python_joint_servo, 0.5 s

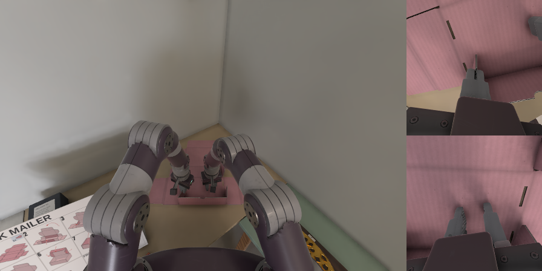R joints -20 54 22 78 0 27 7, 475 -36 15, 0 0 -100, 23 -97 0, 30. L joints -14 39 24 97 -1 21 -12, 432 97 68, 0 1 -100, -45 -89 -1, 2. Torso joints 742. Base. Camera 21 1 823, 72 0 -69, 1 -100 0
right.servo_j([-0.352, 0.940, 0.383, 1.354, 0.003, 0.464, 0.122])
right.gripper.move(0.030)
left.servo_j([-0.247, 0.680, 0.411, 1.690, -0.023, 0.366, -0.204])
left.gripper.move(0.002)
torso.move(0.742)
base.move(0.000, 0.000, 0.000)

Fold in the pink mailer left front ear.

right.servo_j([-0.350, 0.959, 0.385, 1.343, 0.003, 0.456, 0.120])
left.servo_j([-0.356, 0.626, 0.463, 1.779, -0.001, 0.284, -1.011])
left.gripper.move(0.000)
torso.move(0.741)
